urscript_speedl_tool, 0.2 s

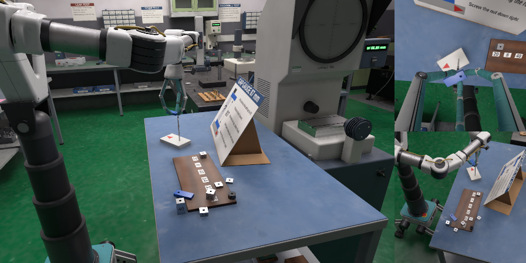R -105 338 1042, -5 100 -1, -22 -2 -98, 24, tips 0 -18 199, 15 9 198, -17 9 199. Base. Camera 498, -1 38 92, 100 3 0

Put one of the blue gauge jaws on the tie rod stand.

speedl(in_tool([0.016, -0.033, 0.017, 0.01, 0.00, -0.03]), a=5)
rq_move(242)
set_thumb([0.000, 0.000, 0.000])
set_index([0.000, 0.000, 0.000])
set_middle([0.000, 0.000, 0.000])
set_base([0.000, 0.000, 0.00])
